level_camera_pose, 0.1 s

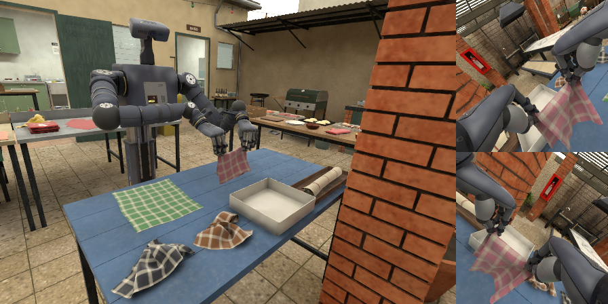R -13 309 908, 28 96 -9, 77 -28 -57, 0, tips 12 47 122, 21 45 124, 4 56 126, -11 45 119, -27 49 109. L 88 311 977, 2 96 -28, -37 27 89, 0, tips 14 -39 124, 21 -50 126, 6 -51 125, -12 -47 122, -27 -49 110. Base. Camera 529, 1 32 95, 100 -4 0
R497577477528596491577472443000t500500500i500500500m500500500r500500500l500500500 L522578494502596472463527589000t500500500i500500500m500500500r500500500l500500500 B500500500

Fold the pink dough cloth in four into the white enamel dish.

R501577471530595490579470447000t508533480i498481489m500487493 L525578489505595470460529587000t507461478i497524488m499511494r500499500
